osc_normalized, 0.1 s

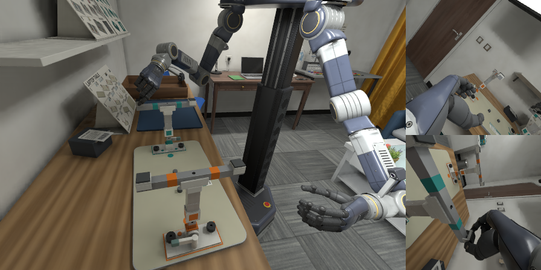R 613 -125 1050, 65 -19 -74, 37 92 9, 12, tips 18 27 124, 18 63 126, 7 45 62, -10 43 56, -22 42 51. L 434 447 933, 33 -94 -7, -94 -33 -6, 51, tips 15 -14 124, 21 -80 126, 4 -80 126, -12 -80 122, -27 -82 109. Base. Camera 866 513 1298, -58 -64 -51, -76 65 5

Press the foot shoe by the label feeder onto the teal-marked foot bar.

[0.000, 0.000, -0.011, -0.035, 0.012, 0.000, 1.00, 0.000, 0.000, 0.000, 0.000, 0.000, 0.000, 0.000, 0.000, 0.000, 0.000, 0.000, 0.000, 0.000, 0.000, 0.000, 0.000, 0.000, 0.000, 0.000, 0.000, 0.000, -0.06, 0.000, 0.000, 0.000, 0.000, 0.000, 0.000, 0.000, 0.000, 0.000, 0.000, 0.000, 0.000, 0.000, 0.000, 0.000, 0.000, 0.000, 0.000]
